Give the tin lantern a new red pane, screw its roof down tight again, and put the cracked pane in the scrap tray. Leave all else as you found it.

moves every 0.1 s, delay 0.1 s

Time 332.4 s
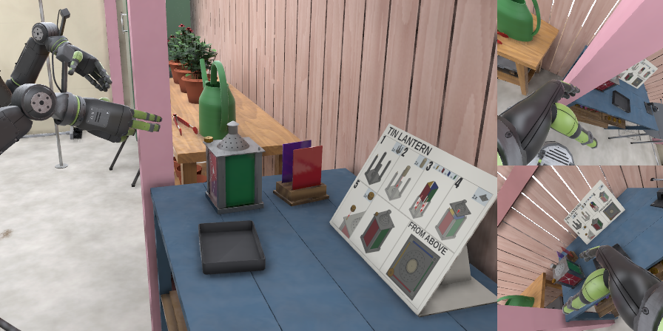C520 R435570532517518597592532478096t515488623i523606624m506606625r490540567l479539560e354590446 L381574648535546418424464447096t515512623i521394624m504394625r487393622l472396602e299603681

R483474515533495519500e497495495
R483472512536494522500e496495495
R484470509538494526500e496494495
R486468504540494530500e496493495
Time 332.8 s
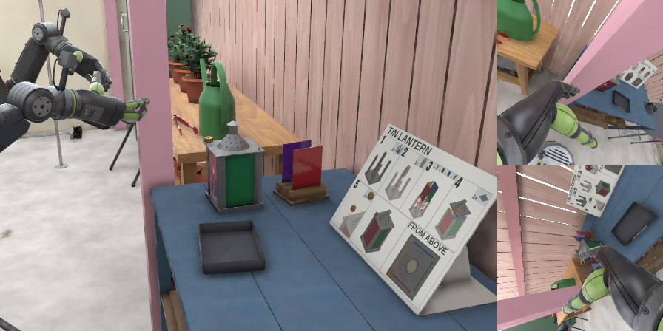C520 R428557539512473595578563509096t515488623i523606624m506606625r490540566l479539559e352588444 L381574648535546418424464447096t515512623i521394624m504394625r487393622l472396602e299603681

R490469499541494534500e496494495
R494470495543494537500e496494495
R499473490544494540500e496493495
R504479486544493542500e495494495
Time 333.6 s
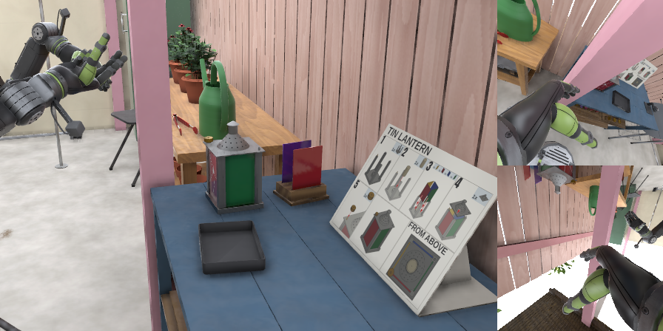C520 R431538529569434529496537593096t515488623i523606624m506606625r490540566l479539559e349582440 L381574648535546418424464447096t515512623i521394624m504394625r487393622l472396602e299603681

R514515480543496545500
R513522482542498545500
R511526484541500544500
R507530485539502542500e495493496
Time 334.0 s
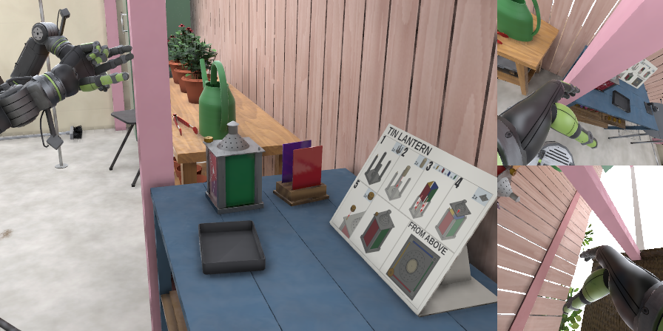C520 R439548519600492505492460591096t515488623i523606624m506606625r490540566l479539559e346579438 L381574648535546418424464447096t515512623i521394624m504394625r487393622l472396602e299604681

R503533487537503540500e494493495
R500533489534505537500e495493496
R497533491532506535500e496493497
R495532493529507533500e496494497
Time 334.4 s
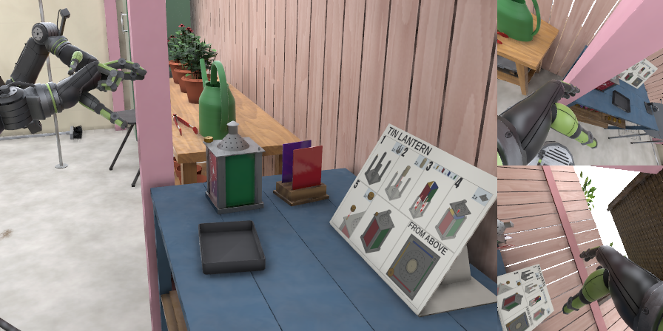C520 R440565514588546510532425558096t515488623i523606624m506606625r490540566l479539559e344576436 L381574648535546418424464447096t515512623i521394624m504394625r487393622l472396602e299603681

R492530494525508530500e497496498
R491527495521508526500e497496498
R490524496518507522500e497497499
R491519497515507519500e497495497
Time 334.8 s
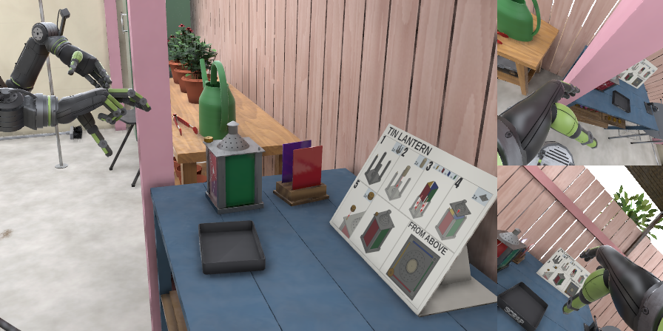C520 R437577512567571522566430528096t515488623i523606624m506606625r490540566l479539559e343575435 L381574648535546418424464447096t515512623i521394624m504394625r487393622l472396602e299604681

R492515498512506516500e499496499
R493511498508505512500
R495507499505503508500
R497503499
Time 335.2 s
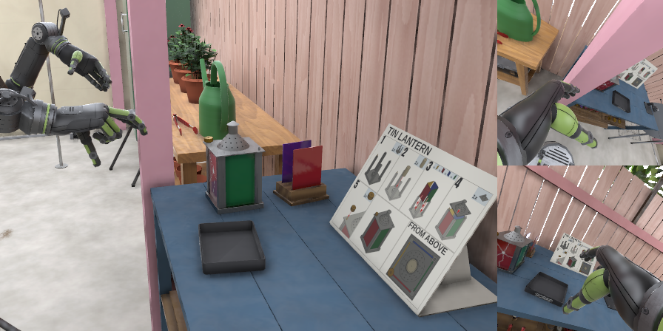C520 R433585511550581531583445510096t515488623i523606624m506606625r490540566l479539559e342573434 L381574648535546418424464446096t515512623i521394624m504394625r487393622l472396602e299603681

hold
R499500500500500500500
hold
R500499500
B501499502
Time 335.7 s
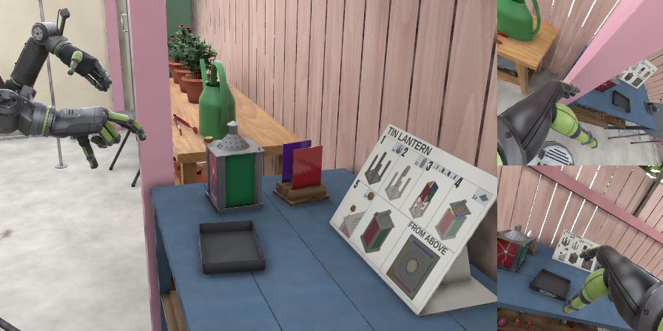C520 R432586511548582532585447508096t515488623i523606624m506606625r490540566l479539559e341573434 L381574648535546418424464446096t515512623i521394624m504394625r487393622l472396602e299603681

B505497509
B511492521
B518487534
B525483545
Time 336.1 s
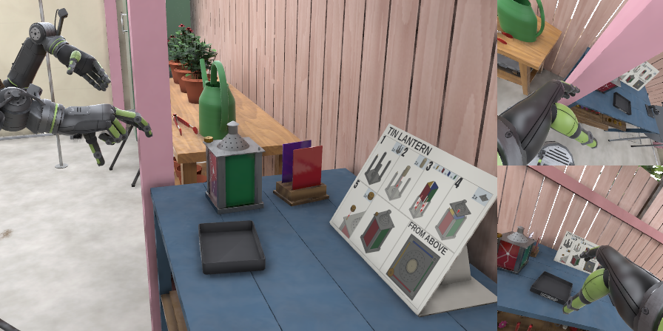C520 R438585517546582535584447513096t515488623i523606624m506606625r490540566l479539559e353573434 L380574650540546421427464442096t515512623i521394624m504394625r487393622l472396602e296603677

B531480555
B536478564
B540476571
B542474575
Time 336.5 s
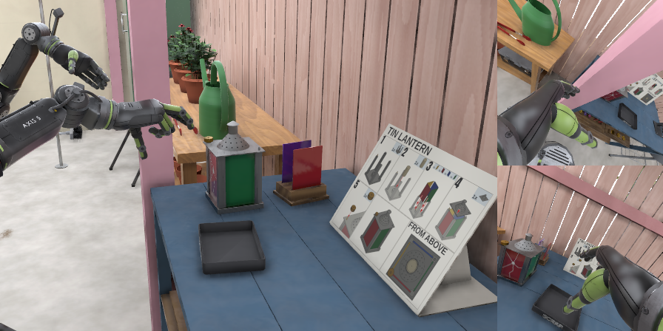C520 R458586531540582541581447526096t515488623i523606624m506606625r490540566l479539559e380573436 L379573653552546428437464431096t515512623i521394624m504394625r487393622l472396602e292603669

B543473578
B543473578
B542474576
B540475572
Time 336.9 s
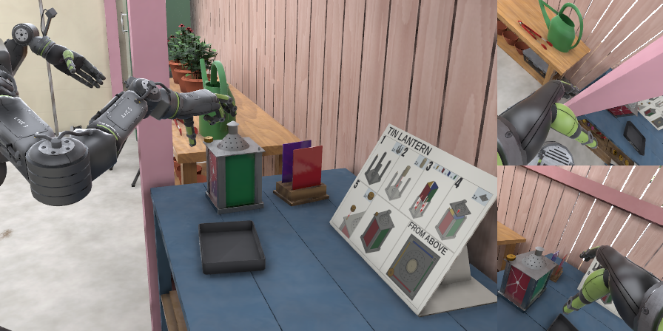C520 R483586561528582550572447546096t515488623i523606624m506606625r490540566l479539559e437573451 L375574659569546444457464418096t515512623i521394624m504394625r487393622l472396602e287604651

B537477566
B532480557
B526483547
B520487537
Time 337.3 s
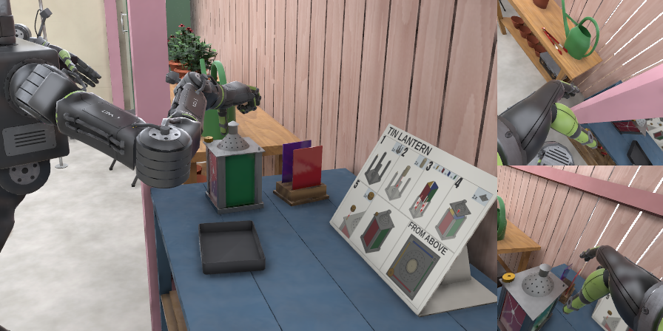C520 R495586585519582554563448558096t515488623i523606624m506606625r490540566l479539559e469573469 L373574663577546457472464411096t515512623i521394624m504394625r487393622l472396602e286604639

B513491524
B506495512
hold
hold
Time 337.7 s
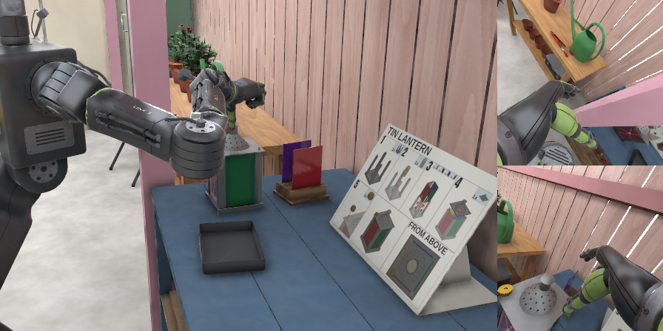C520 R497586591516582555560447560096t515488623i523606624m506606625r490540566l479539559e477573474 L371574663579546460476464410096t515512623i521394624m504394625r487393622l472396602e286604635

hold
hold
hold
hold
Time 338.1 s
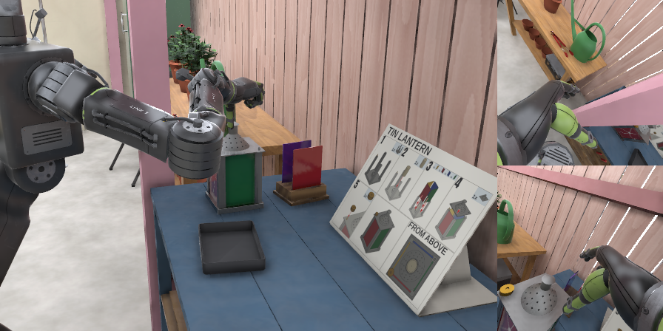C520 R497586591516582555560447560096t515488623i523606624m506606625r490540566l479539559e477573474 L371574663579546460476464410096t515512623i521394624m504394625r487393622l472396602e286603635

hold
hold
R492499506496504503500t500508501i500489501m500492500
R484500513492508505500t500512501i500485501m500488500
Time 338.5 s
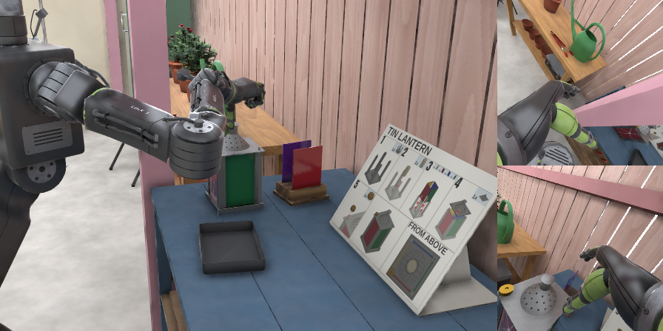C520 R497586591516582554561448560096t515488623i523605624m506606625r490540566l479539559e477573474 L371574663579546460476464410096t515512623i521394624m504394625r487393622l472396602e286603635

R478500518490511507500t500513501i501487500m500488500
R477500519488512508500t500512500i501489500m500488500
R475501520487513508500t500513500i500488500m500488500
R476502519487513508500t500513500i500487500m500488500
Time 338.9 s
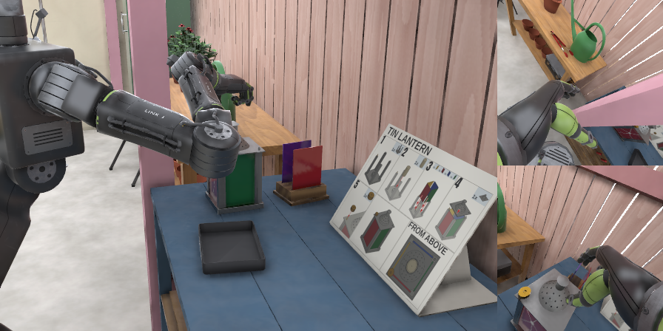C520 R486587599514592536577467555065t515506624i524584625m506588625r490540566l479539559e485581502 L371574663579546460476464410096t515512623i521394624m504394625r487393622l472396602e286603635

R478503517487513508500t500512500i500488500m500488500
R481504515488512507500t500511500i500495500m500488500e501493556
R483506514490509506500t500502500i500496500m500495500e500488543
R486508512492507505500t500502500m500496500e499487532
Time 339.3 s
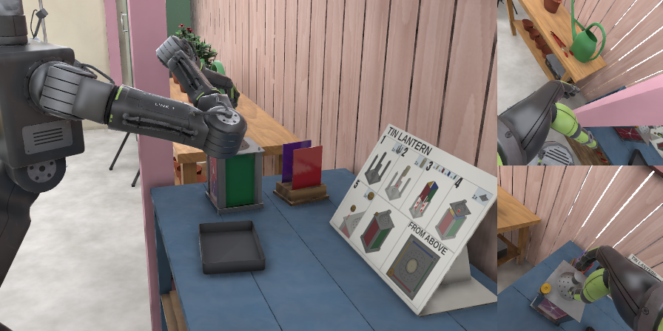C520 R477589606509598517588484546040t515519624i524574625m506574625r490540566l479539559e486579525 L371574664579546460476464410096t515512623i521394624m504394625r487393622l472396602e286603635

R488512511493507504500t500502500i500497500e498488527
R490514511493508504500t501519496i499491498m500490497r500500498l500500498e498488524
R491515510493508505500t500506499i500497499m500497499r500500499l501500500e497489522
R492515508493507505500t500498500i500502500m500502500l500500501e497489519
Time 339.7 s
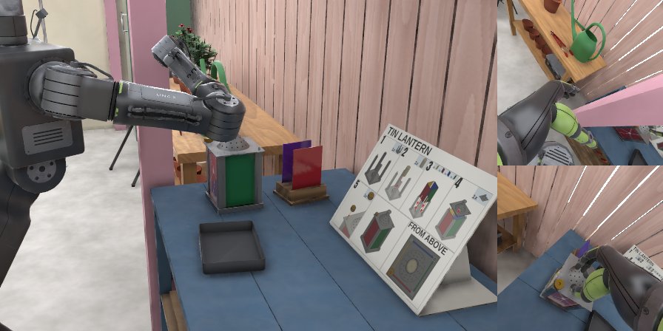C520 R473595610504600507592493538025t515528623i523568624m506568624r490540565l479539558e485575534 L371574664579546460476464410096t515512623i521394624m504394625r487393622l472396602e286603635

R495514505495505503500r500500501e498493512
R497512503497503502500m500503501e499497506
R498510501e500499501
R499510500e501497499
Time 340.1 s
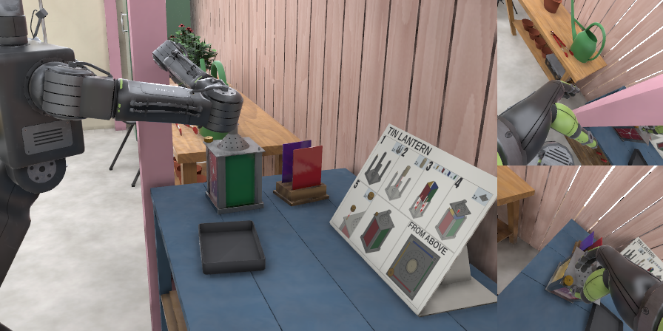C520 R471601613500600500595500532035t515522624i524572625m506573625r490540566l478539560e484571540 L371574664579546460476464410096t515512623i521394624m504394625r487393622l472396602e286603635

R500510499e501498498
R500509499e501499498
R500509499e501498498
R499510499e501498498
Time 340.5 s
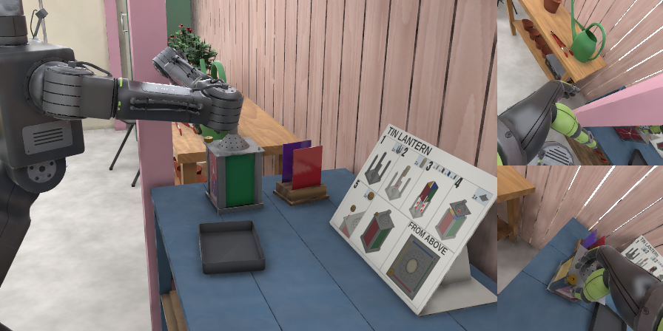C520 R471606613500600500595500532035t515522624i524572625m506573625r490540566l478539560e484571539 L371574664579546460476464410096t515512623i521394624m504394625r487393622l472396602e286603635

R500510498e501497498
R500509498e501498498
Re501500498
R500501499
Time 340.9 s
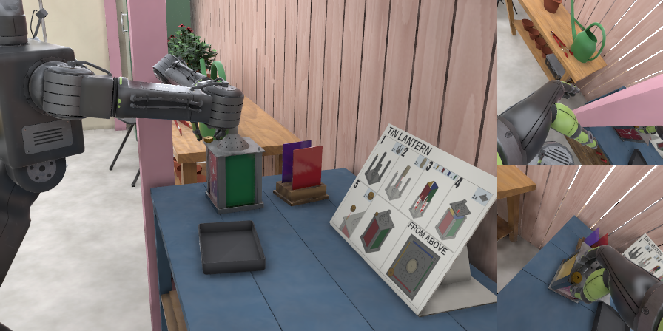C520 R471610613500600500595500532035t515522624i524572625m506573625r490540566l478539560e485570538 L371574664579546460476464410096t515512623i521394624m504394625r487393622l472396602e286603635

hold
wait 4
R500498497
hold
hold
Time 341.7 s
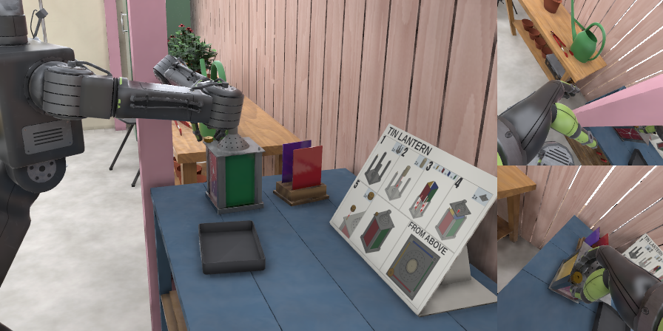C520 R471610613500600500595500532035t515522624i524572625m506573625r490540566l478539560e485570538 L371574664579546460476464410096t515512623i521394624m504394625r487393622l472396602e286603635

hold
Rt500511500i500489500m500488500
Rt500503500i500499500m500498500l501500499
Rt500502500i500498500m500497500l501500500
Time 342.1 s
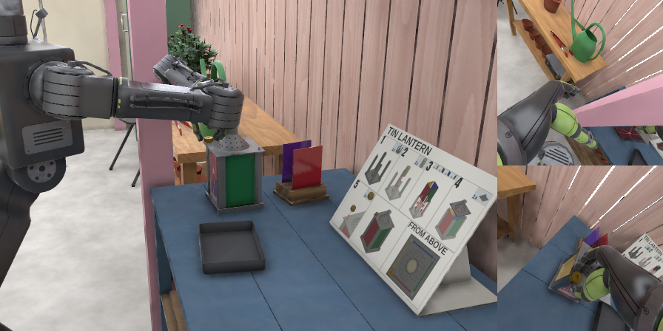C520 R471610613500600500595500532023t515527624i524566625m506566625r490540566l479539560e485570538 L371574664579546460476464410096t515512623i521394624m504394625r487393622l472396602e286603635

Ri500498500m500498500
Rt500506499i500495500m500494499r500500499l500500499
Rt501512498i499493499m500493498r500500497l500500497
Rt500503500i500496500m500497500r500501500l500499500
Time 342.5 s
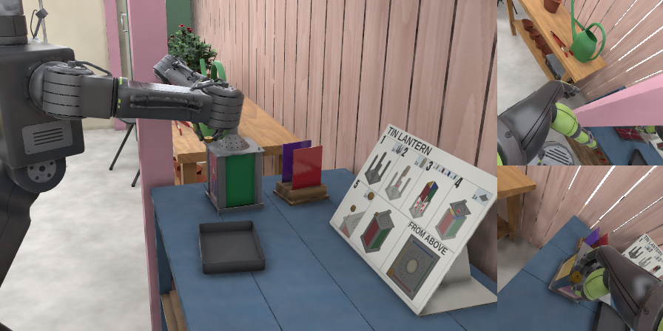C520 R471610613500600500595500532021t515528624i524564625m506564625r490540566l479539559e485570538 L371574664579546460476464410096t515512623i521394624m504394625r487393622l472396602e286603635

Ri500499500m500499500r500500501l500500501
Rt501507498i499496499m500496499r500501499l500500499
Rt501514496i499493497m500494497r500500497l501500497
R500499498500488500500l501501497
R500499498500467500500t501515496i499492498m500493498r500500497l501501497
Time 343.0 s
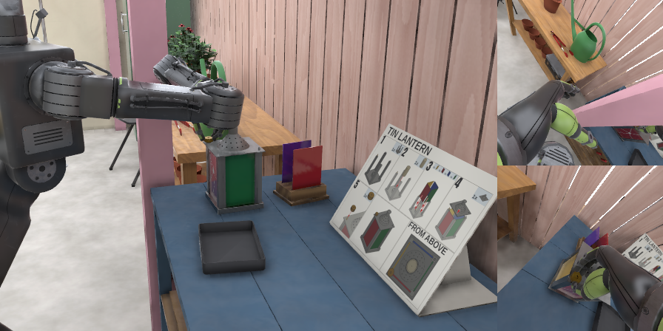C520 R471610613500600499593500538018t515530624i524563625m506562624r490540563l479539556e485570536 L371574664579546460476463410096t515512623i521394624m504394625r487393622l472396602e286603635

R500499498500453500500t502514496r500500497e510492458
R499499498500448500500l500500498
R499499498500448500500r500500497l500500498
R499500498500451501500
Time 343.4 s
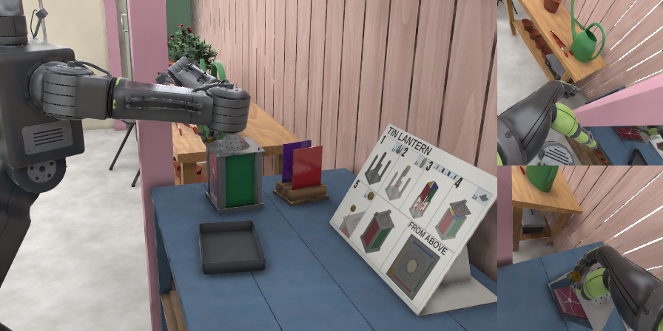C520 R471610612501600499552501585017t516531624i524564626m506562625r490540560l479540554e489568523 L371574663579546460476464410096t515512623i521394624m504394625r487393622l472396602e286604635

R498500498500454501500i499490497r500501497l500501498e501494482
R498500498501456500500
R499500498500457500500
R499500498500456501500r499501499l500501499
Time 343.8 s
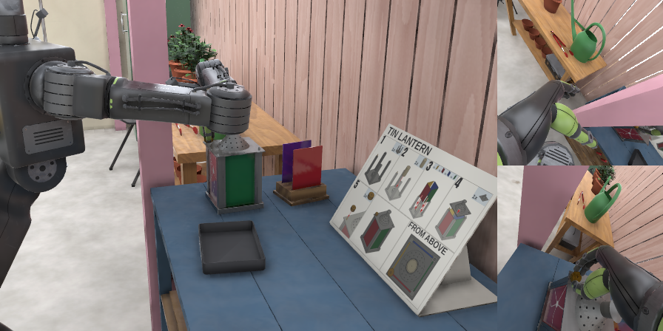C520 R471610613501600500480500598017t515531624i524564626m506562625r490541557l478541552e489566515 L371574664579546460476464410096t515512623i521394624m504394625r487393622l472396602e286604635

R499501497499455501500
R499501497499453501500
R499501497499449500500r500501499
R499501496499447500500e493500545
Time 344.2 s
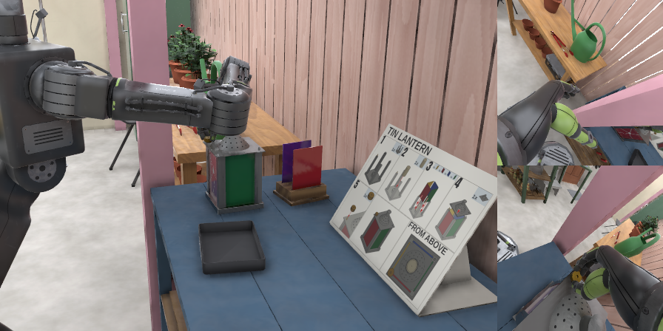C520 R471610613500600500428500569017t515531624i525563625m506562625r490542556l478542551e489568522 L371574664579546460476463410096t515512623i521394624m504394625r487393622l472396602e286604635

R499501496499447500500e490494549
R499501496498447500500e486489551
R499501496498446499500e482489552
R499501496498446499500e479486549
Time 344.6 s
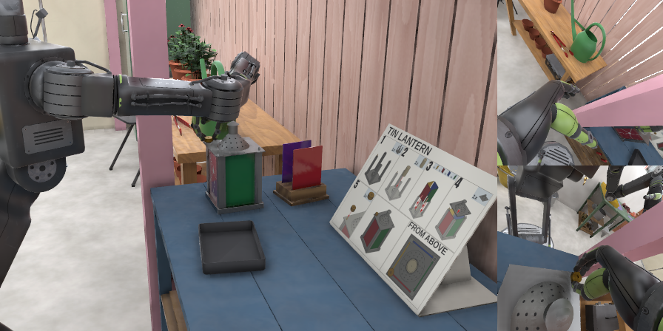C520 R471610613500600501400500498017t514530624i524563625m506562625r490543556l478542551e484566541 L371574664579546460476464410096t515512623i521394624m504394625r487393622l472396602e286603635

R500501496498447499500e478476543
R501501496499447499500i498493498r500501500e478472538 Le500499498
R501501496499447499500e479472530
R501500496498457499500e482476522
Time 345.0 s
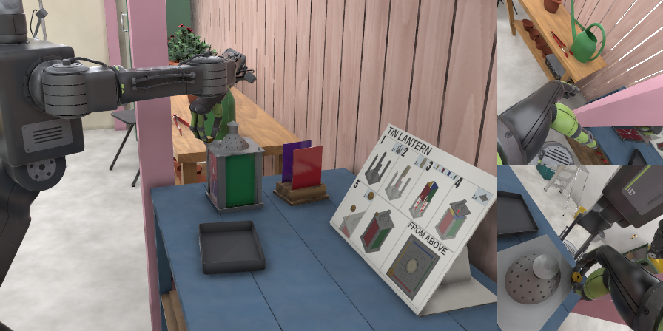C520 R470610613499600501438501422017t515529624i524562625m506561625r490543556l478542551e474554562 L371574664579546460476463410096t515512623i521394624m504394625r487393622l472396602e286603635

R501500496498477499500
hold
R502501497500499500500
hold
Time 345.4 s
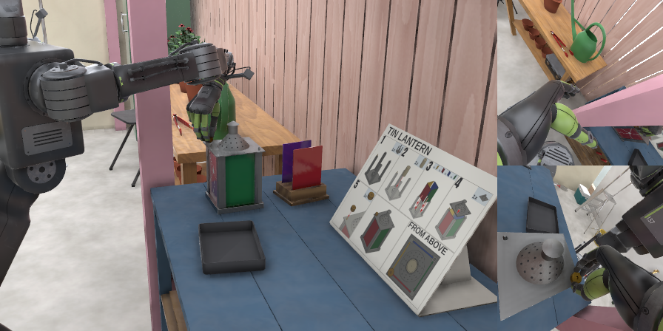C520 R470610613499600500456500410017t515528624i523562625m506560625r490543556l478542551e471551564 L371574664579546460476463410096t515512623i521394624m504394625r487393622l472396602e286603636

hold
R500499498500500500500
hold
hold
hold
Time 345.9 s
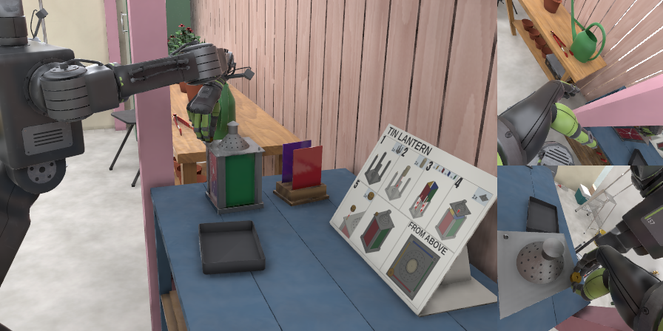C520 R470610613498600501456500410017t515528624i523562625m506560625r490543556l478542551e471551564 L371574664579546460476464410096t515512623i521394624m504394625r487393622l472396602e286603636

R500499498500500500500
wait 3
R500500498499507498500t502512497i499495498m500497498
R501501497499515498500t501504499i500498499m500499499
R502501496500530499500t500499500i500501500m500501500
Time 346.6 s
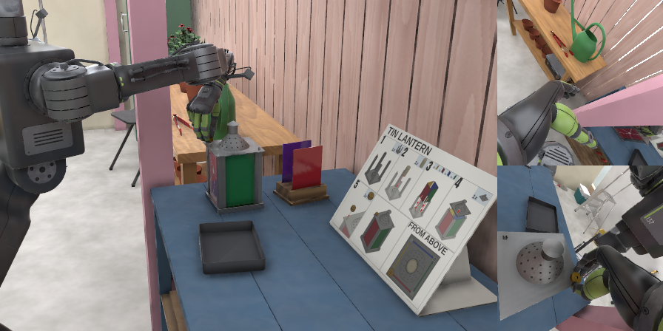C520 R470610613500600500450500413018t515528624i523562625m506561625r490543556l478542551e472552564 L371574664579546460476463410096t515512623i521394624m504394625r487393622l472396602e286604636

R501501497501544500500t501497500i500503500m500503500e516505479
R501500497501551501500t501495500i500506500m500505500
R500499498500552501500t501495500i500507500m500509500r500498503l501498502e521501464
R500498499500552501500t500498500r500499503l501497503
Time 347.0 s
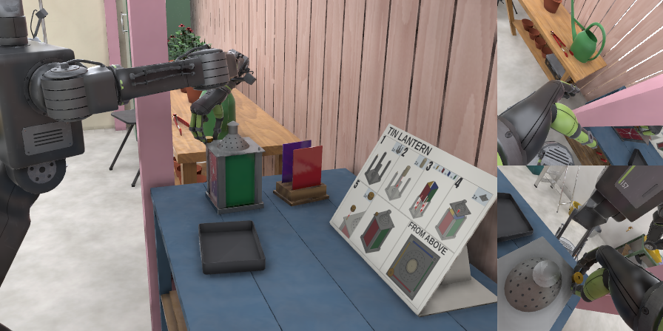C520 R471610612501600500413500451024t515525624i523565625m506564625r490543556l478542551e478553556 L371574663579546460476463410096t515512623i521394624m504394625r487393622l472396602e286604636

R499498499501552500500m500504500r500498506l500499504e520495453
R499498499501553500500t500501500r500499504l500499503
R499498499501552501500m500499500e513491452
R500498499502552501500r500500502l500500502
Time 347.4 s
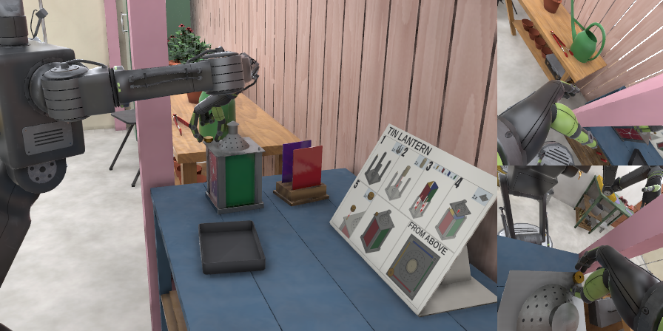C520 R471610612501600499403501525032t515523624i523570625m506571625r490541562l478540555e486552537 L371574664579546460476464410096t515512623i521394624m504394625r487393622l472396602e286604636

R499497499502551500500r500500502l500500502e504480460
R499497499502546501500r500500502
R498497499502541501500r500500502l501500502e496471482
R499498499501536501500r500500502
